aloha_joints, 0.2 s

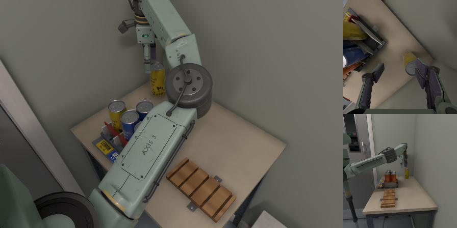R joints -7 110 -82 64 -75 106 -65, 679 399 178, -1 0 -100, 65 76 -1, 76. Torso joints 577. Base. Camera 290 -186 645, 44 53 -72, 76 -65 -1
[-0.123, 1.912, -1.431, 1.121, -1.306, 1.842, -1.132, 0.63, 0.577, 0.000, 0.000, 0.000]

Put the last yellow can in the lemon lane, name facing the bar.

[-0.219, 1.898, -1.480, 0.917, -1.364, 1.835, -1.260, 0.63, 0.577, 0.000, 0.000, 0.000]
